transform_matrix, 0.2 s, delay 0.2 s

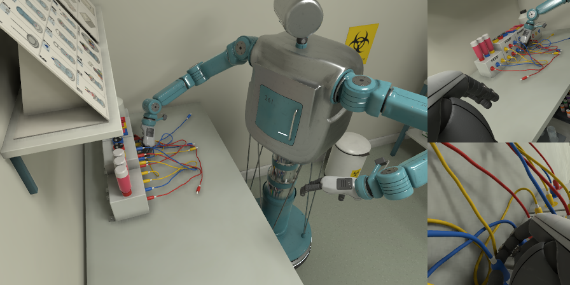R 498 -446 31, 35 -34 -88, 41 89 -18, 2, tips 17 35 106, 20 58 108, 6 46 62. L 292 327 250, -18 -34 -92, -64 75 -15, 96, tips 15 12 123, 21 -106 124, 4 -106 125. Base. Camera 957 577 978, -51 -58 -64, -75 66 0
right matrix: -0.841 0.414 0.347 0.498 0.301 0.893 -0.335 -0.446 -0.449 -0.177 -0.876 0.031; gripper: 0.002; thumb: 0.017 0.035 0.106; index: 0.020 0.058 0.108; middle: 0.006 0.046 0.062
left matrix: -0.748 -0.639 -0.180 0.292 -0.564 0.755 -0.336 0.327 0.350 -0.150 -0.925 0.250; gripper: 0.096; thumb: 0.015 0.012 0.123; index: 0.021 -0.106 0.124; middle: 0.004 -0.106 0.125
base: 0.000 0.000 0.000

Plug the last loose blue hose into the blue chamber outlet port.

right matrix: -0.803 0.456 0.384 0.502 0.321 0.873 -0.367 -0.449 -0.503 -0.172 -0.847 0.032; gripper: 0.000; thumb: 0.019 0.044 0.102; index: 0.021 0.048 0.103; middle: 0.006 0.046 0.061
